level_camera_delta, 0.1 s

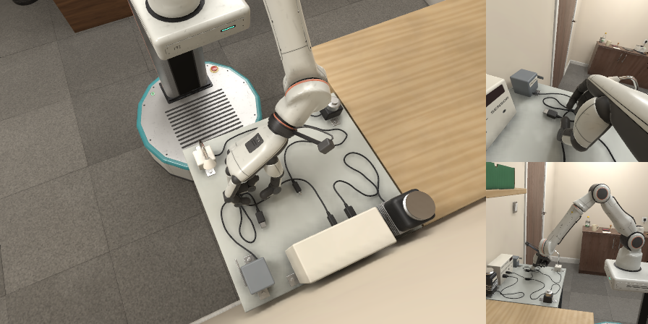R 28 708 192, 9 91 -41, -94 -6 -33, 10, tips 24 44 154, 25 90 156, 9 62 105, -14 57 94, -31 55 85. Base. Camera 1537, 0 92 38, 100 0 0

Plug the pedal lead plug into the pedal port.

R503511478498502507501t500499500i500501500m500500500r500500500l500500500 B500500500
